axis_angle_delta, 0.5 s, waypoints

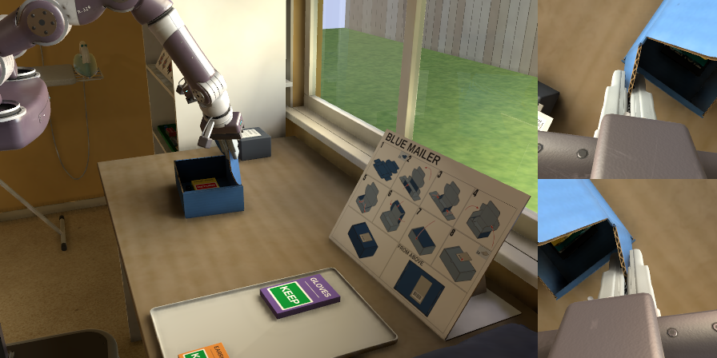R 585 -141 184, 30 38 -88, 87 -49 8, 7. L 598 150 185, 27 -40 -87, -91 -39 -10, 7. Base. Camera 301 -1415 667, 26 88 -39, 96 -29 -1

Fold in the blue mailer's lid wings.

right position: -1.8 1.4 -0.4; rotation: 0.09 -0.11 -0.99 25.9; gripper: 0.0
left position: -2.0 -1.2 -0.4; rotation: -0.13 -0.10 0.99 25.3; gripper: 0.0
base: 0.0 0.0 0.0
